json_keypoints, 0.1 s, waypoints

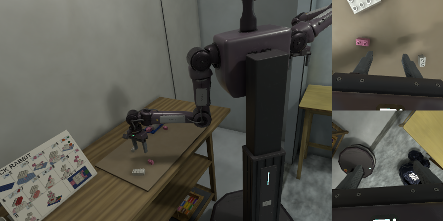R 369 -491 299, 0 0 -100, 0 -100 0, 110. L 149 588 86, 0 0 -100, 69 72 0, 63. Base. Camera -957 487 864, 89 -6 -46, -15 -98 -15
{"right": {"points": [368.9, -490.9, 418.9, 368.8, -425.7, 299.0, 368.6, -555.7, 298.8]}, "left": {"points": [148.5, 587.6, 205.7, 177.8, 617.6, 85.9, 120.3, 558.2, 85.5]}, "base": [0.0, 0.0, 0.000]}

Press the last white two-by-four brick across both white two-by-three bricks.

{"right": {"points": [369.7, -490.8, 418.7, 369.6, -425.6, 298.8, 369.4, -555.6, 298.6]}, "left": {"points": [98.5, 601.8, 194.8, 120.8, 637.3, 75.0, 76.9, 567.2, 74.6]}, "base": [-0.1, -0.1, 0.000]}
